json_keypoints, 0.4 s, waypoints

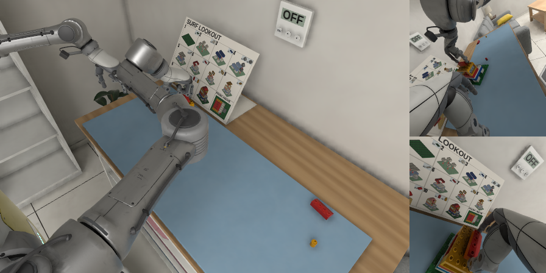R 713 138 955, 0 0 -100, 89 -45 0, 38, tips 12 13 134, 17 86 135, 7 47 70, -11 45 62. L 593 376 945, 0 0 -100, -41 91 0, 52, tips 11 -4 134, 16 -97 135, 7 -47 80, -11 -43 71. Base. Camera 182 -453 1585, 51 46 -73, 66 -75 0
{"right": {"points": [712.5, 137.1, 1075.2, 686.9, 150.6, 955.3, 738.2, 124.4, 955.2], "thumb": [12.4, 13.0, 134.0], "index": [17.2, 86.1, 135.3], "middle": [7.0, 47.5, 70.0], "ring": [-10.7, 45.0, 61.6]}, "left": {"points": [593.1, 376.3, 1065.2, 578.2, 409.1, 945.2, 607.6, 343.9, 945.1], "thumb": [11.0, -4.4, 133.9], "index": [16.3, -97.2, 135.4], "middle": [6.9, -47.0, 80.1], "ring": [-10.7, -43.3, 70.9]}, "base": [0.0, 0.0, 0.000]}

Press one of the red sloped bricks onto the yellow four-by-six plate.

{"right": {"points": [712.3, 134.2, 1075.2, 693.1, 144.5, 955.2, 731.6, 124.9, 955.2], "thumb": [14.4, 45.6, 127.7], "index": [19.4, 54.1, 128.0], "middle": [6.9, 47.4, 68.9], "ring": [-10.7, 46.4, 60.6]}, "left": {"points": [593.3, 376.2, 1065.1, 578.2, 409.7, 945.3, 607.8, 343.5, 945.0], "thumb": [11.0, -3.6, 133.8], "index": [16.4, -97.0, 135.3], "middle": [6.2, -46.7, 79.6], "ring": [-10.7, -43.5, 70.6]}, "base": [0.0, -0.1, 0.000]}
